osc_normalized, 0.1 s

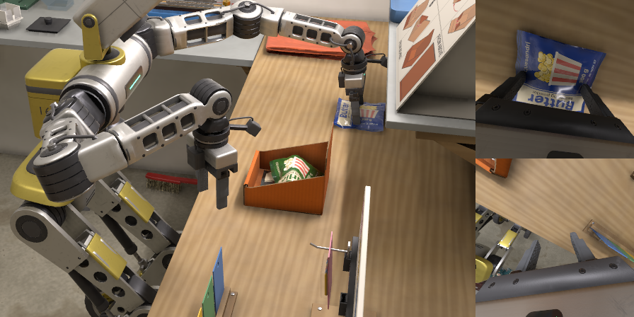R 364 -295 156, 0 0 -100, 71 -71 0, 60. L 625 369 20, 17 -1 -99, -2 -100 0, 108. Base. Camera 631 -1392 950, -16 83 -53, 98 20 1

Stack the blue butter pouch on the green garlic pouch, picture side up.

[0.000, 0.000, 0.000, 0.000, 0.000, 0.000, -0.09, -0.002, 0.001, -0.002, 0.000, 0.000, 0.000, -0.97, 0.000, 0.000, 0.000]
